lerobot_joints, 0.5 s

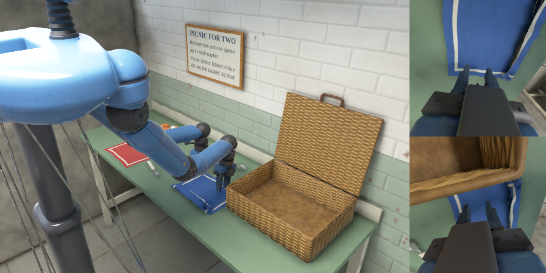R joints -14 29 59 2 -98 105, 552 -88 874, -17 0 -99, -99 1 17, 36. L joints -14 30 58 2 -98 -75, 553 85 874, -17 0 -98, -98 0 17, 37. Torso joints 775. Base. Camera -274 -946 1772, 57 67 -47, 75 -66 -3
{"right_j1.pos": -14.0, "right_j2.pos": 29.2, "right_j3.pos": 59.1, "right_j4.pos": 2.5, "right_j5.pos": -97.8, "right_j6.pos": 104.8, "right_grip.pos": 39, "left_j1.pos": -14.4, "left_j2.pos": 29.7, "left_j3.pos": 58.2, "left_j4.pos": 2.4, "left_j5.pos": -97.5, "left_j6.pos": -75.4, "left_grip.pos": 39, "t1.pos": 775.4, "forward.pos": 0.0, "left.pos": 0.0, "turn_left.pos": 0.0}

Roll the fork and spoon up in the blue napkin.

{"right_j1.pos": -13.8, "right_j2.pos": 29.4, "right_j3.pos": 58.3, "right_j4.pos": 2.2, "right_j5.pos": -95.0, "right_j6.pos": 104.5, "right_grip.pos": 35, "left_j1.pos": -14.3, "left_j2.pos": 30.3, "left_j3.pos": 56.7, "left_j4.pos": 1.8, "left_j5.pos": -94.8, "left_j6.pos": -75.9, "left_grip.pos": 35, "t1.pos": 775.3, "forward.pos": -0.1, "left.pos": -0.1, "turn_left.pos": 0.0}
